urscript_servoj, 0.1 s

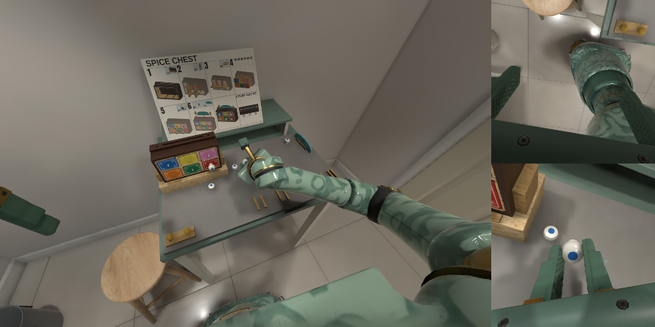R joints 45 34 -59 120 34 -96 -121, 534 -130 907, 78 6 -62, 39 -83 41, 22. L joints 147 69 -109 136 161 -119 106, 307 275 1125, 0 0 -100, 0 -100 0, 110. Torso joints 311. Base. Head -16 48. Camera 152 -21 1345, 64 -18 -74, -27 -96 0
servoj([0.7786, 0.5971, -1.0342, 2.0916, 0.5874, -1.6741, -2.1090]) # right
rq_move(205) # right
servoj([2.5636, 1.2119, -1.9088, 2.3812, 2.8086, -2.0781, 1.8581]) # left
rq_move(0) # left
set_torso([0.311])
set_base([0.000, 0.000, 0.0000])
set_head([-0.2740, 0.8397])

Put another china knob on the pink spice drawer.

servoj([0.8351, 0.5976, -1.1595, 2.0974, 0.4701, -1.6567, -2.2709]) # right
rq_move(255) # right
set_head([-0.2712, 0.8404])
